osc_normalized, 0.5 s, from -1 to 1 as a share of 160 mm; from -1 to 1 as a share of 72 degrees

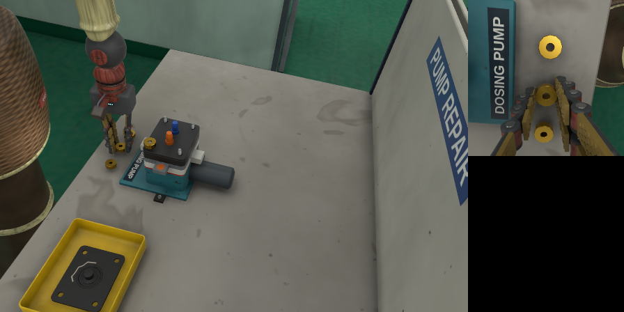R 396 -105 28, 0 0 -100, -97 24 0, 24. Camera 525 -852 737, 16 69 -71, 99 -13 10

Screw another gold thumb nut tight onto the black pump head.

[0.051, -0.009, 0.621, 0.005, -0.005, 0.172, 0.78]
